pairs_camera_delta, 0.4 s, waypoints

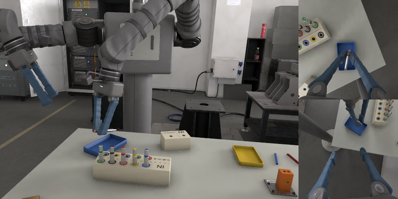R -328 -11 778, 41 85 33, 19 28 -94, 82. L -157 97 763, -20 97 13, -72 -23 66, 10. Camera 378, 2 -96 -28

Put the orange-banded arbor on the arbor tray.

R: position x=+0 y=+0 z=+0 rotation rx=+0.0 ry=+0.0 rz=+0.1 | L: position x=-2 y=+8 z=+3 rotation rx=+1.5 ry=-0.3 rz=-3.4 grip=-10
